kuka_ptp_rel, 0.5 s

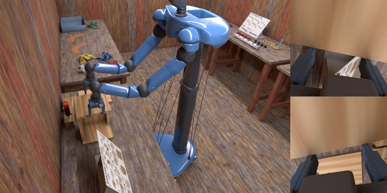R joints -7 41 66 -2 -103 -84, 673 -147 298, 8 -2 -100, 100 2 8, 80. L joints -9 41 67 -2 -103 -81, 671 130 298, 8 2 -100, -100 -1 -8, 80. Torso joints 808. Base. Camera 725 1312 1300, -26 -76 -60, -95 32 2

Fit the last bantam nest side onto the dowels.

R: PTP_REL {A1 0.00, A2 0.08, A3 -1.07, A4 0.01, A5 0.98, A6 0.01}
L: PTP_REL {A1 0.00, A2 -0.04, A3 -0.86, A4 0.00, A5 0.89, A6 0.01}
